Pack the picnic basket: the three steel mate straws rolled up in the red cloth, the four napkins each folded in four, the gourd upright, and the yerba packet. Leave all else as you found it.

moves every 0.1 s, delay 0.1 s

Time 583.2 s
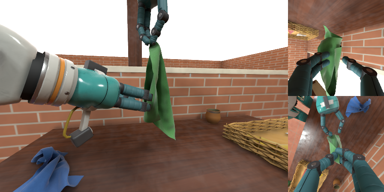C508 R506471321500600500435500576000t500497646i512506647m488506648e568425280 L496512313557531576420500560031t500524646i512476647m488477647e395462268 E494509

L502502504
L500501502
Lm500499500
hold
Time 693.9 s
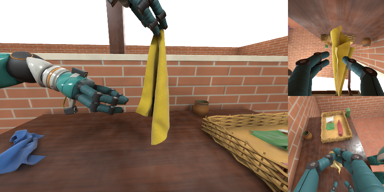C514 R509475316570571500500500400000t500495646i512501647m488505647e520423263 L486519313593537500500500600032t500525646i512476647m488476647e383507256 E500514

L523506500t500496499i500503499m500503499
L521508500t500498500i500503500m500503500
L517508500t500496499i500503499m500503499
L512506500t500501500i500499500m500499500
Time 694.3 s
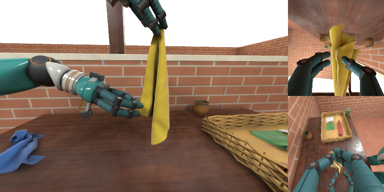C514 R509474316570571500500500400000t500495646i512501647m488505647e520423263 L496522313593537499500500600026t500522645i512479646m488479646e388508261 E500514

L506503500t500501500i500500501m500500501
L502501500i500500501m500500501
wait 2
Lt500497501i500505500m500505500
Lt500496501i500506500m500506500
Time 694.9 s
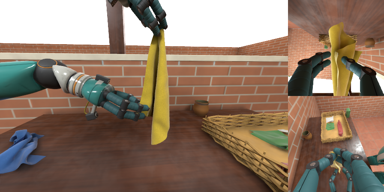C514 R509474316570571500500500400000t500495646i512501647m488505647e520423263 L498523313593537500500500600026t500522645i512479647m488479647e390509262 E500514

Lt500495500i500506500m500506500
Lt500494500i500506500m500506500
Lt500494500i500506500m500506500
Lt500494500i500506500m500506500
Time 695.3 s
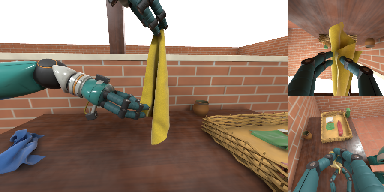C514 R509474316570571500500500400000t500495646i512501647m488505647e520423263 L498523313593537500500500600014t500517646i512486647m488486647e390509262 E500514

Lt500494500i500506500m500506500
Lt500494500i500506500m500506500
Lt500494499i500505499m500505499
Lt500496498i500504498m500504498
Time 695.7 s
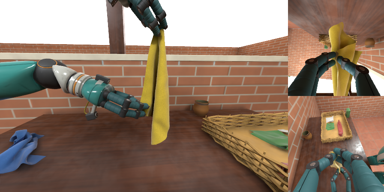C514 R509474316570571500500500400000t500495646i512501647m488505647e520423263 L498523313593537500500500600000t500509646i512493647m488493647e390509262 E500514

Lt500492496i500507497m500507497
Lt500487493i500511495m500511495
Lt500487494
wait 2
R501502500500500501500 L494498501500499503500
R502505501500500503500 L487497502500499506500
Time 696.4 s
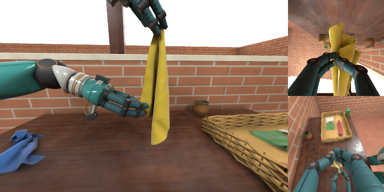C514 R509474316570571500500500400000t500495646i512501647m488505647e520423263 L498523313593537500500500600000t500506645i512496646m488495646e390509262 E500514

R504508502500500506500 L480495503500500510500e488475503
R505511503500500509500 L475493505500500513500
R506512504500500510500 L475491507501500515500
R507512504500500510500 L477491506500500516500
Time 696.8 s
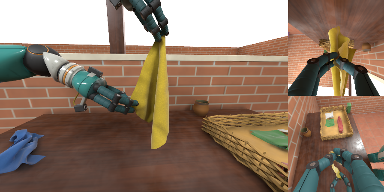C514 R510478317564577500500500400000t500495646i512501647m488505647e525420264 L490521315587550501499500600000t500506645i512496646m488495646e386499263 E500514

R507513505500500510500 L479490507500500516500
R507513506500500510500 L482489508500500516500
R508513507500500510500 L486489509500500516500
R509512508500500511500e528500511 L488488509500500516500
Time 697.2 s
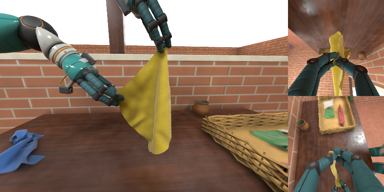C514 R513484319552586500500500400000t500495646i512502647m488505647e534417266 L480517318572569501500499600000t500506645i512496646m488495646e385487266 E500514

R509512508500500511500e530501510 L490487509500500516500
R509512509500500511500 L491487510500500516500
R508512510500499510500 L493487511500500516500
R508512511500499510500 L494488511500500516500
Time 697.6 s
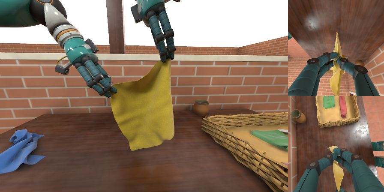C514 R516490322537593500500500400000t500495646i512502647m488505647e545418270 L475512322554584500500500600000t500506645i512496646m488495647e389477272 E500514

R507513512501500511500 L496489511501500516500
R507513512501500511500 L498490512501499516500
R506512512501500510500 L499491513501499516500e525478514
R505512513501500510500 L499491515502500516500
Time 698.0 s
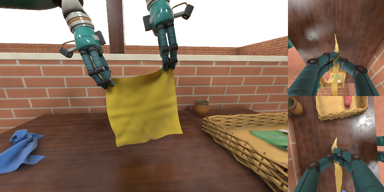C514 R519495328522598501500501400000t500496646i512502647m488504647e555420273 L472508327532595501499499600000t500506645i512496646m488495647e399468279 E500514

R505513514501500511500 L499491515502500516500
R505512514502500510500 L499492515501500515500
R504510512502500508500 L500494513501500512500
R503507509501499506500 L500496509501500509500
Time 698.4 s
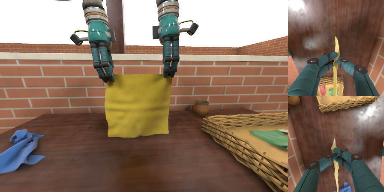C514 R521501334506600503500503400000t500496646i512502647m488504647e563423276 L471504333509600503500497600000t500506645i512496646m488495647e411460284 E500514

L500498504501499505500
R500501502500500501500
R500500500
hold
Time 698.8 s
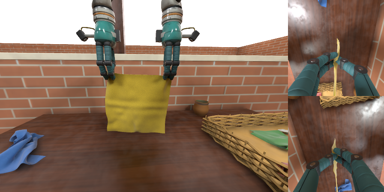C514 R521503336501600503501503400000t500496646i512502647m488504647e566426277 L471503336500600504499496600000t500506645i512496646m488495647e416458286 E500514

hold
hold
E500501
E500514
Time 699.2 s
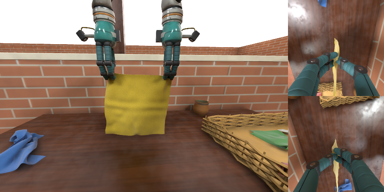C514 R521503336501600503501503400000t500496646i512502647m488504647e566425277 L471503336500600504499496600000t500506645i512496646m488495647e416458286 E500514

E500536
E500554
E500554
E500537
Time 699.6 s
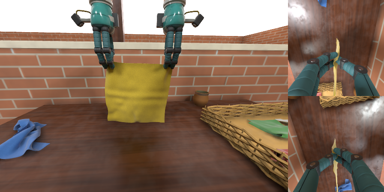C521 R521500336501600503501503400000t500496646i512502647m488504647e566423277 L471500336500600504499496600000t500506645i512496646m488495647e416455286 E500521

hold
hold
hold
hold
